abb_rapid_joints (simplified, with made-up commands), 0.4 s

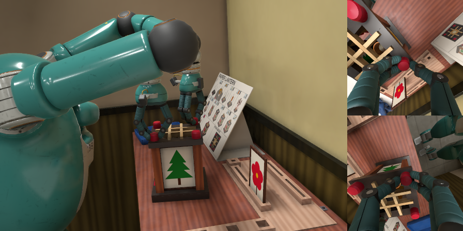R joints 109 50 -77 122 104 -84 -60, 334 -49 208, -1 0 -100, -91 42 2, 17, tips 0 -17 145, 12 18 147, -12 15 147. L joints 121 41 -100 89 -65 74 98, 480 37 207, 0 1 -100, 84 54 0, 16, tips 0 17 145, 12 -16 146, -12 -18 146. Torso joints 469. Base. Camera 193 -922 506, 22 94 -27, 97 -25 -9
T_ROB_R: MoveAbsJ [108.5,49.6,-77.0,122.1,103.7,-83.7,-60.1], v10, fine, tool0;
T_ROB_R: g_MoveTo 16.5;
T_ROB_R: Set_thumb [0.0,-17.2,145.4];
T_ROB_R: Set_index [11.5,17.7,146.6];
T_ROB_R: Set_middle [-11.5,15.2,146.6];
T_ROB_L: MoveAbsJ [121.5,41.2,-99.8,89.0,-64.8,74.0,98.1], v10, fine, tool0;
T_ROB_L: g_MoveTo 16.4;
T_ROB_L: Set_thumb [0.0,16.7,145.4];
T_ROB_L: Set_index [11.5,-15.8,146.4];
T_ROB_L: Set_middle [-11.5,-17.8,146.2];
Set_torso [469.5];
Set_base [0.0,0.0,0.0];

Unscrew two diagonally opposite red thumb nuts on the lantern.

T_ROB_R: MoveAbsJ [108.5,49.5,-77.0,121.9,103.9,-83.8,-64.7], v10, fine, tool0;
T_ROB_R: g_MoveTo 30.6;
T_ROB_R: Set_thumb [0.0,-24.7,145.2];
T_ROB_R: Set_index [11.5,23.4,146.6];
T_ROB_R: Set_middle [-11.5,23.7,146.6];
T_ROB_L: MoveAbsJ [122.2,41.3,-101.2,89.3,-64.0,72.8,102.7], v20, fine, tool0;
T_ROB_L: g_MoveTo 30.2;
T_ROB_L: Set_thumb [0.0,24.4,145.5];
T_ROB_L: Set_index [11.5,-23.7,146.4];
T_ROB_L: Set_middle [-11.5,-24.8,146.3];
Set_torso [470.4];
Set_base [-0.1,-0.1,0.0];
